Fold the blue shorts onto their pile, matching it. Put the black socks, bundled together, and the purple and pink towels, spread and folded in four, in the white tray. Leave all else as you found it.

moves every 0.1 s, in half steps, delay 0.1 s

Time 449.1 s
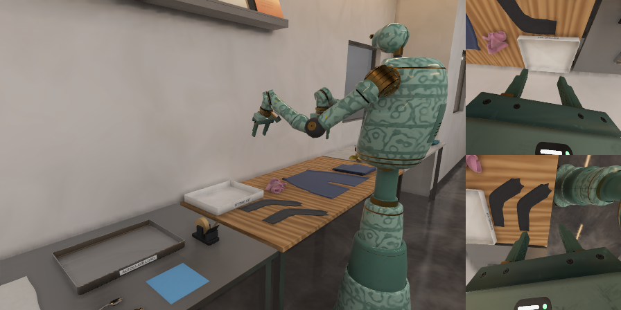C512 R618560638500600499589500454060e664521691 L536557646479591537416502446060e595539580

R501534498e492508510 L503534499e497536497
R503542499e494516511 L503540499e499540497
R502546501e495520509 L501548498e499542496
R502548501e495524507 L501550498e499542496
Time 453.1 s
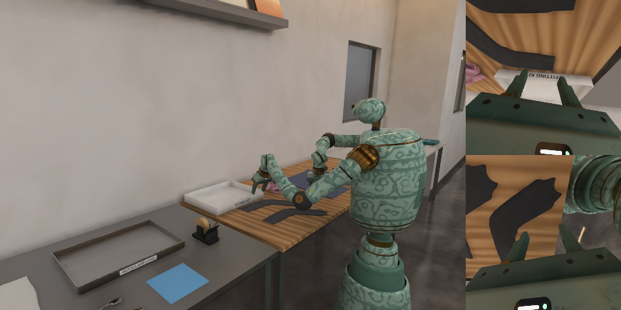C512 R618640637500600499589500454060e649573701 L536637646479591537416503446060e583621572

hold
hold
B501499497
B504496490
B507493480
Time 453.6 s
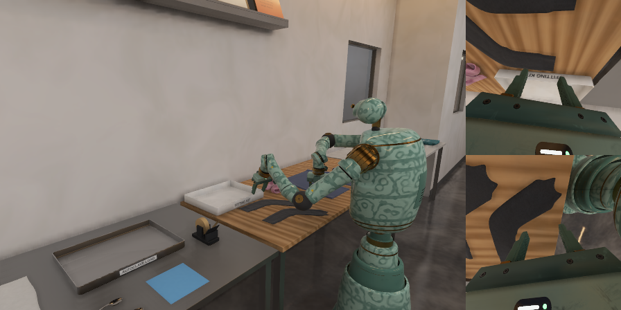C512 R618640638500600500588500453060e651573703 L537637647480591537415503447060e583621575

B511489471
L501500503499500502500 B514486463
B516483456
B518481450
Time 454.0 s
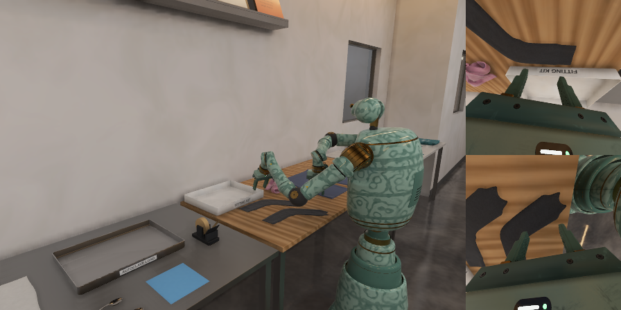C512 R621640653500600500583500445060e661573715 L541637670483591539410502456060e580621595

B520479444
B522477439
B523475437
B523475436
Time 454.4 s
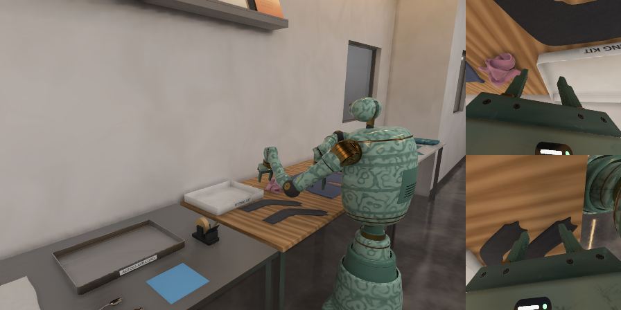C512 R631640678500600499572500431060e682573733 L555637709490591541404502472060e580621630

B523475435
B523475436
B522476440
B520479445
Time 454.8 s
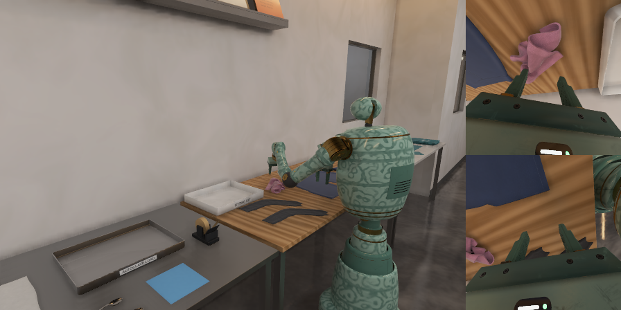C512 R647640704500600499557500418060e707573747 L579637749498591542400502491060e587621666

R499498496502500501500 B518481448
R501498498 B516483455
B514486463
B511489471
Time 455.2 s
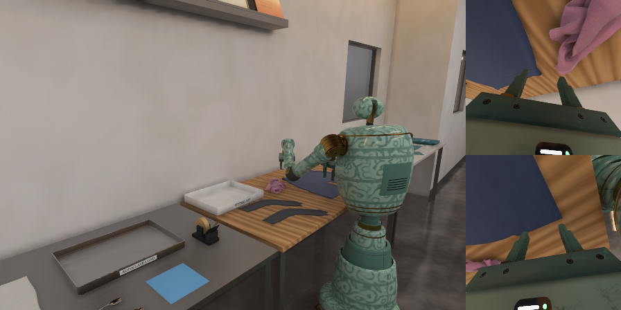C512 R662640720499600500544500410060e727573754 L601637775505591542400502507060e596621690

B507492480
B504496489
hold
hold
